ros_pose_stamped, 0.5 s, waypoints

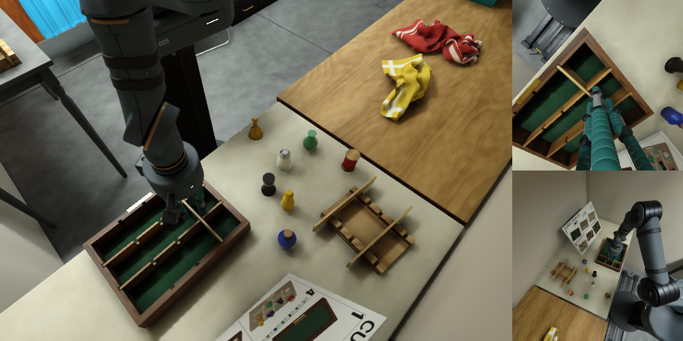R 445 -165 46, 0 0 -100, -15 99 0, 29. Base. Camera 780 -206 672, -45 30 -84, 59 80 -3
pose: {position: {x: 0.4449, y: -0.1655, z: 0.0459}, orientation: {x: 0.074, y: -0.997, z: 0.001, w: 0.002}}
gripper: {position: 0.0293}
base: {forward: 0.0000, left: 0.0000, turn_left: 0.000}

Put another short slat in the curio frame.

pose: {position: {x: 0.4835, y: -0.1002, z: 0.0999}, orientation: {x: 0.215, y: -0.977, z: -0.001, w: 0.001}}
base: {forward: -0.0001, left: 0.0000, turn_left: 0.000}
